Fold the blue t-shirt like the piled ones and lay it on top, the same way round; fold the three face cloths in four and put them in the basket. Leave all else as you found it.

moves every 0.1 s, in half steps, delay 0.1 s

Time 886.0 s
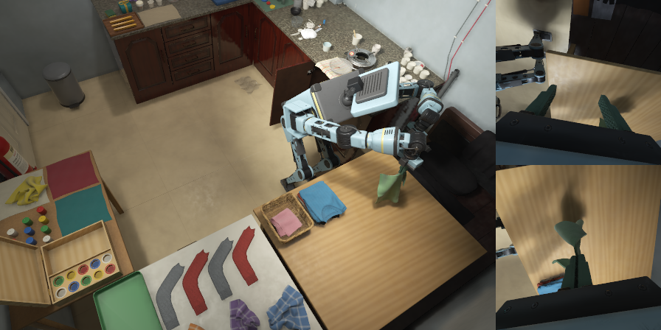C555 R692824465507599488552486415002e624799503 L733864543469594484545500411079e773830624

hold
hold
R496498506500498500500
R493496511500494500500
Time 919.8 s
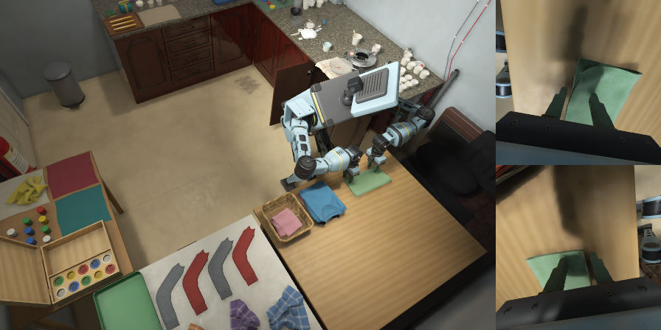C555 R650896500508598484457518588042e576831478 L690894519507598484544482412042e754828565

hold
hold
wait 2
R500498500 L499496498
R500494500 L499492498500498500500
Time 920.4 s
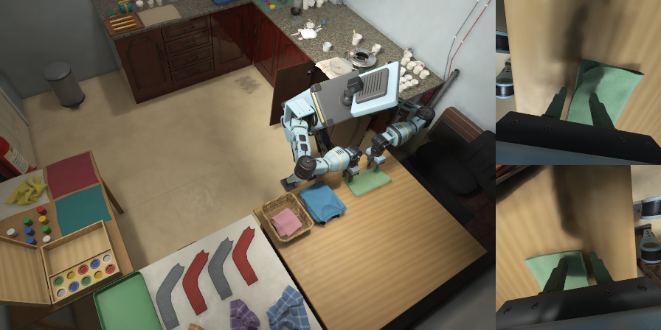C555 R650895500508598484457518588042e576831478 L690894520508598484544482412042e754829565

R500490500e505486502 L500488500
R500488500501500502500 L500484500503498501500
R501484502 L500480500503496501500
R501480502503498501500 L499478498503494501500
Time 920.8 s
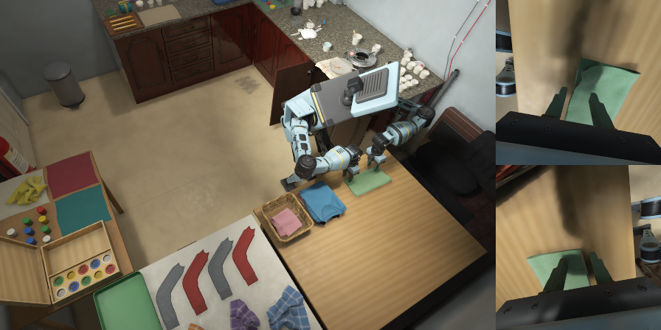C555 R650894500508599485457517589042e576829478 L690891520507599485545483412042e754827565

R500478500503498501500 L499476498503494501500
R499478498503500503500 L501478497503494501500
R500476500 L501482497503490501500
R499474503503500501500 L501488497503484503497
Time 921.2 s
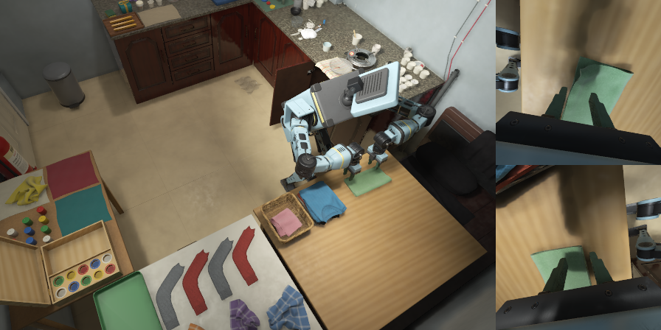C555 R650889500506599486456515589042e576827479 L690887520507599487549485414042e753825565

R497474499503500501500 L503492497503476503500e500494500
R494476496503500501503 L505494496502468506500e501494502
R492476495504500501500 L505494496502464506500
R490476491505500502500 L506494498502462506500
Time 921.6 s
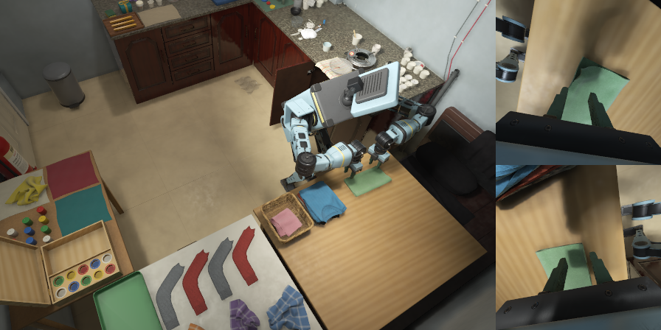C555 R650884500506599488456513589045e575825479 L691884519506599490563488423039e753824565

R487476488 L508494497500462506500
R485476488503500501500 L509496497500464506500
R483476487503500501500 L509496497502464506500
R479476484503500503500e476482504 L509496495502464506500e504496505
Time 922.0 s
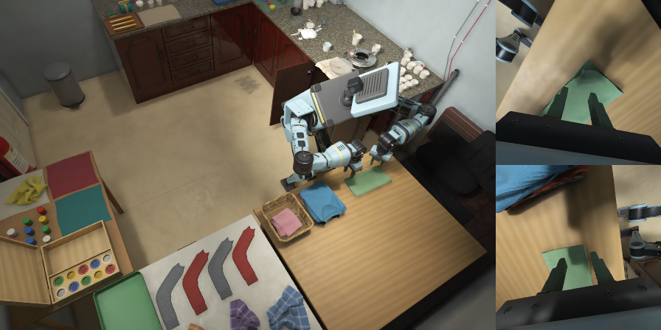C555 R647878498505599491456510589045e571823479 L692883518504600492583492444039e754824566

R478476480 L511496494502464506500e505494507
R475476479503500501500 L513496495502464506500
R473478478504500501500 L516498496502464506500
R470476477503500501500 L515498495501464504500
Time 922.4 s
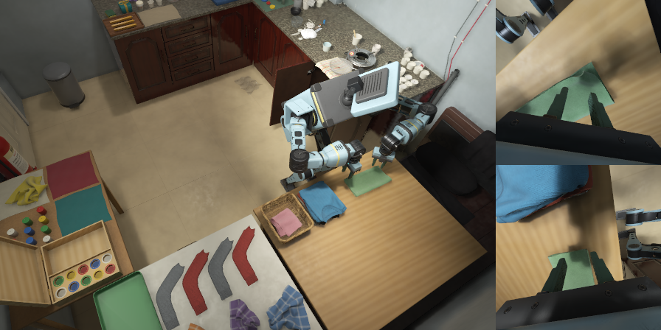C555 R642873494503600493456508589045e566820480 L694882517501600495595497469039e755824567

R468476476503500503500 L515498495501464504500
R467476474 L515498495502464506500
R466476472503500501500 L517498494500464506500
R464478471503500501500 L519498493500464506497e509496514
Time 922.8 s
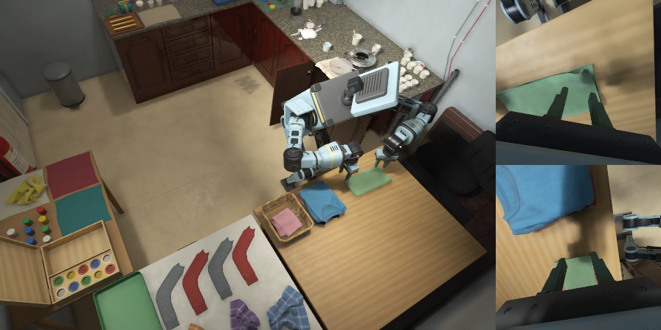C555 R635868488502600495456505590045e558819482 L698882516499600497600501496039e757825569

R461478469503500503500 L519500495502464506500
R461478469503500503500 L519500495502466506500
R464480471503500501500 L517500494502470506500
R467482474503500501500 L515498495501472504500
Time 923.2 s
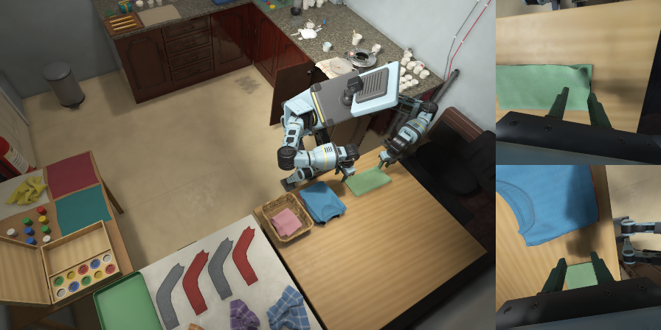C555 R627863482501600498456502590045e551819484 L702882515495600497597505522036e759825572

R470486477 L514500497501476504500
R478490480e484494508 L512500498501480502500
R482492485501500502500 L509500497501486502500
R486494490 L508500497501490502500
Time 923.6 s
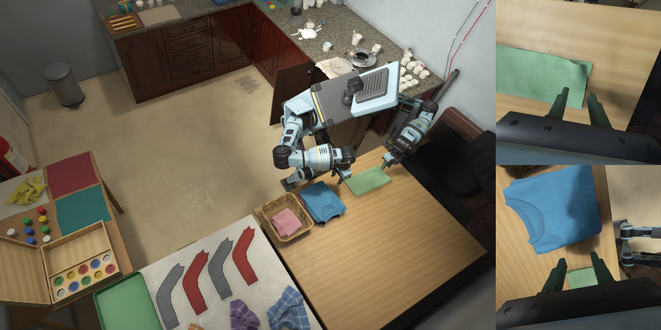C555 R621860476500600499456501590045e546819486 L705881514493600497591508540036e760825574

R493496494
hold
hold
R500500500
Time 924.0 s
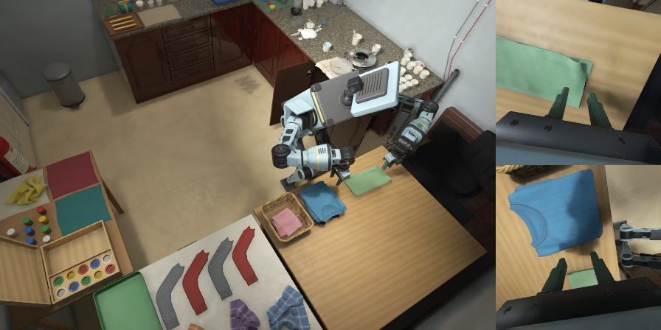C555 R619859475500600499455500590045e545819486 L706881514492600497589508544036e760826574

hold
L501506497498500501500
L503514497
L504524499499500503500
L503528497497500503500
L503530497497500503500
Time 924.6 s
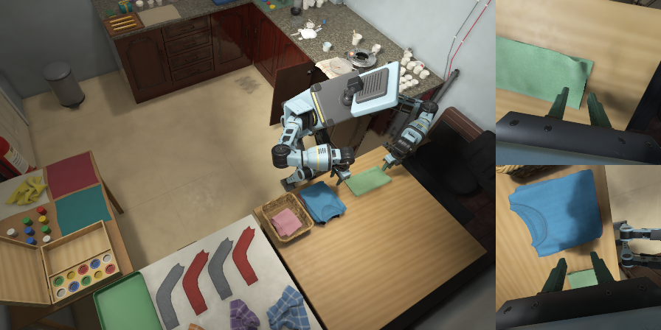C555 R619859475500600499455500590045e545819486 L706884513491600496589510544036e761827575

L504530499498500505500e504514505
L502528499e504510505
L502526499499500503500
L500524500
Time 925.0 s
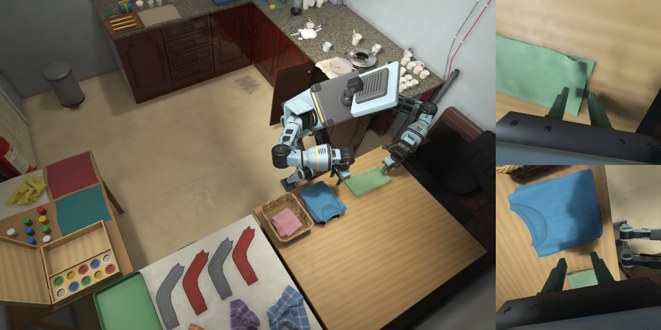C555 R619859475499600499455500590045e545819486 L707891513488599494589513544036e762831576

L500522500
L500516500
L500512500
hold
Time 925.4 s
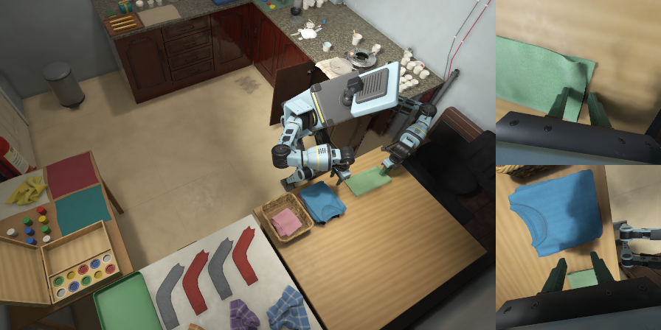C555 R619859475500600499455500590045e545819486 L707895512488599494589514544036e762833576

L500502500
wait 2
L500502500
L500504500
L500506500
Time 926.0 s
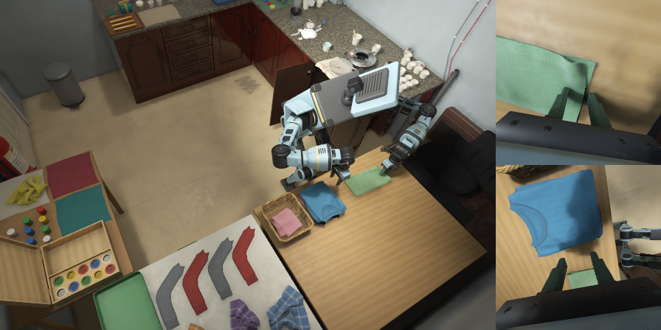C555 R619859475500600499455500590045e545819486 L707896512488599494589514544036e762834576

L500506500
L500506500
L499506498
L499508498
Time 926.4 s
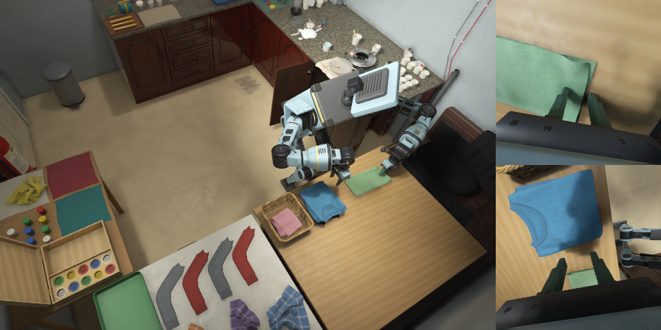C555 R619859475500600499455500590045e545819486 L707897512488599494589514544036e762834576

hold
L497506499500500500496
L496504499
L495504498500500500493
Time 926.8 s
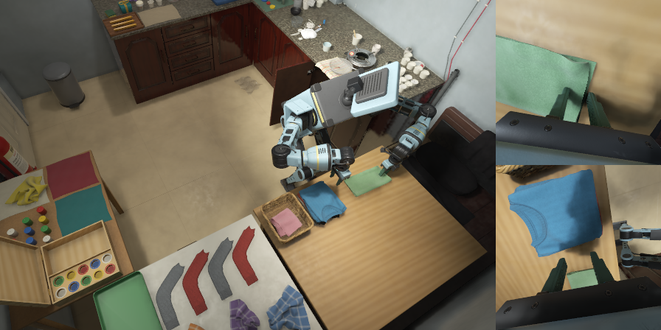C555 R619859475500600499455500590045e545819486 L707897512488599494589514544032e762834576

L495504498
L495506498500500500494
L495504498
L496506499500500500496
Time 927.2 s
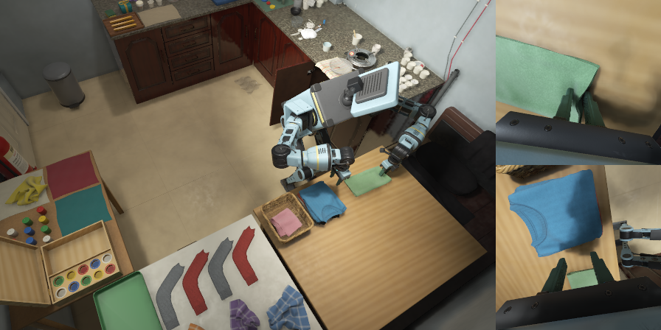C555 R619859475500600499455500590045e545819486 L706897512487599493589514544021e761834575

L495506498
L495504498502500499495
L493506498
L495506498500500500496
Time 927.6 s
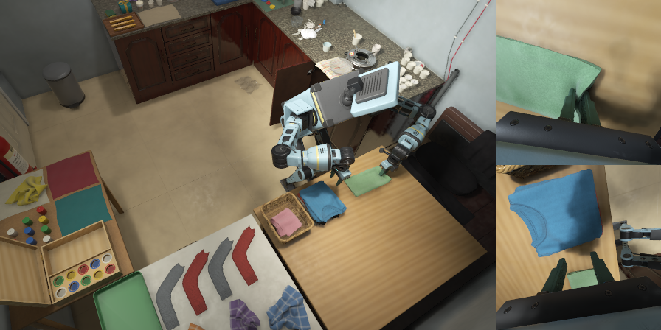C555 R619859475500600499455500590045e545819486 L705897511487599494589514544012e761834574

L495504498
L496506499
hold
hold
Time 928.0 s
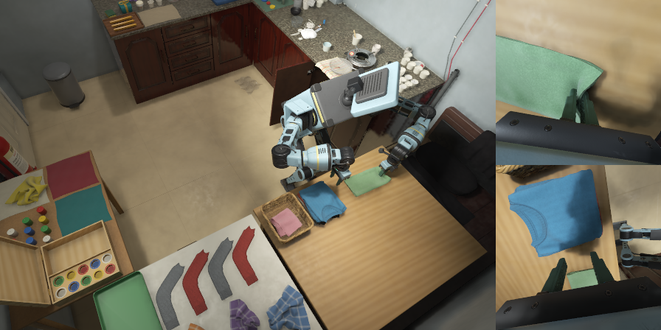C555 R619859475500600499455500590045e545819486 L704897511487599493589514544008e760834574

hold
hold
hold
hold
hold
hold
hold
hold
hold
hold
hold
hold
L498508501
hold
L498506501
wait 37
R499500498 L498504501501500497500
L497498499
R497500499 L495492498501500497500
R497500499502500499500 L495486498501500497500
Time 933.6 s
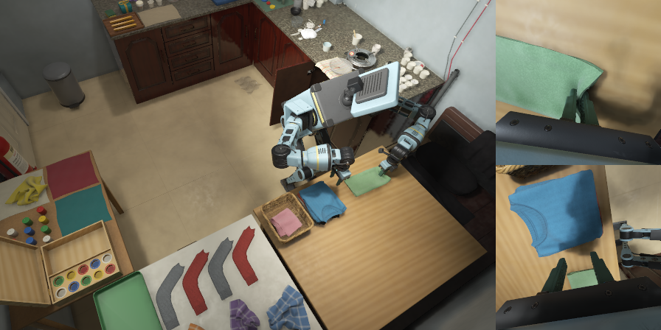C555 R619859475499600499455500590045e545819486 L704896511488599494589513544008e760834573

R497500497 L492480496503500497500
R494502496 L490476495503500497500
R492502496 L487472494502500495500
R492500496 L485470493502500495500
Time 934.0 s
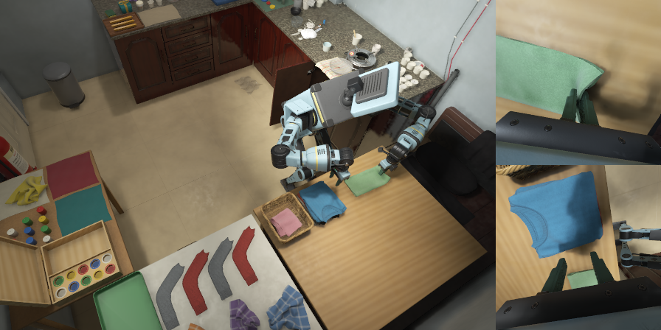C555 R618859474500600500456500590045e544819486 L702892510491599495589510544008e758832571

R490500495 L481468490504500494500
R487500494 L479468489504500492500
R485500493 L476468487504500492500
R484500491 L472466487504500492500
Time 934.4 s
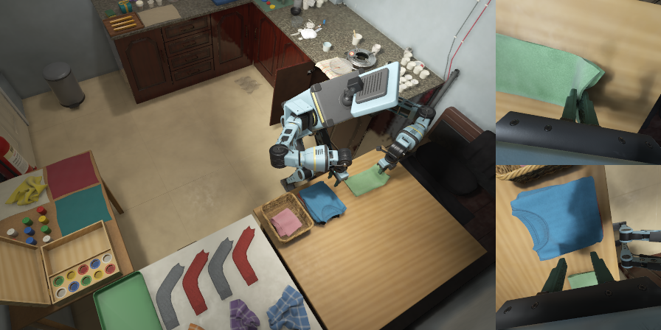C555 R616859473500600500455500589045e543820487 L698885508496600498590504544008e754828565

R482500492 L469468486504500492500e465472468
R479500490 L466472483504500492500e463472469
R479500490 L466478483504500492500e460480468
R479500490 L464486483504500492500e461486469
